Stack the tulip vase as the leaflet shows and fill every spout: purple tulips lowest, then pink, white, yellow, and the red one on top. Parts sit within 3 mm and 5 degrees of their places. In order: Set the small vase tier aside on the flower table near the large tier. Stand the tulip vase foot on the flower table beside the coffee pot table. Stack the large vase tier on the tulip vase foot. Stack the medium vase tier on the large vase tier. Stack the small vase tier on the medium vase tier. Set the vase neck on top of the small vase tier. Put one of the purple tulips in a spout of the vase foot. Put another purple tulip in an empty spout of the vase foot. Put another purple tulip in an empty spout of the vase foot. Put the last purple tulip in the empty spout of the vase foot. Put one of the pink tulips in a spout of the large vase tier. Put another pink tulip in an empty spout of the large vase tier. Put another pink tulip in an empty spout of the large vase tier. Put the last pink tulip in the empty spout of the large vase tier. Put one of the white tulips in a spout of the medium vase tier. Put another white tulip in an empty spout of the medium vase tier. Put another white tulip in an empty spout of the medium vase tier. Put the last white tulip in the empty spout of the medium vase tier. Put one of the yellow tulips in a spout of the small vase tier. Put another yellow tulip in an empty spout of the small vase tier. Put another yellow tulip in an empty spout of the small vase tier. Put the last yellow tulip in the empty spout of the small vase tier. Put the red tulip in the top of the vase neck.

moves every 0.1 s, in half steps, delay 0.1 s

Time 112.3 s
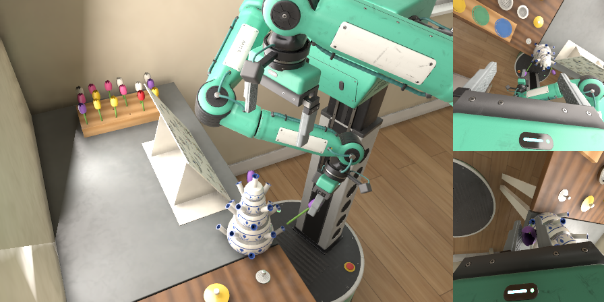C543 R566733430468591475448461424024e496660462 L523616384500600500432500574110e609583359

R490510498501502504500
R486514499
R485516503
R485518505
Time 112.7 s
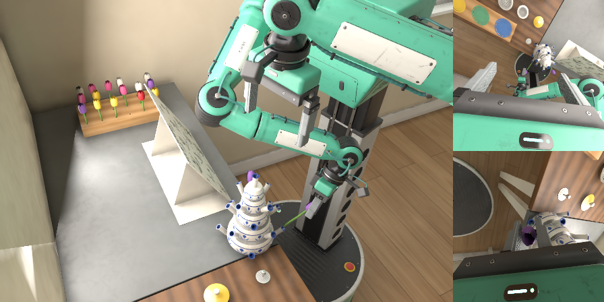C543 R564736429466591476448460424024e496661462 L523616384500600500432500574110e609583359

R485518503e488520518
R483520502500500500509e486528524
R479522503e486526524
R479522503e488516518
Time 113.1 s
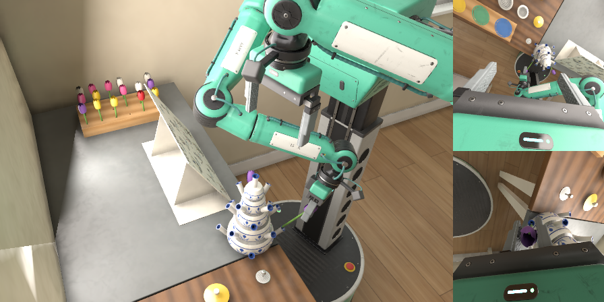C543 R562739429466591475448460424025e494664465 L523616385500600500432500574110e609583359

R483520502500500500509
R487514503
hold
hold
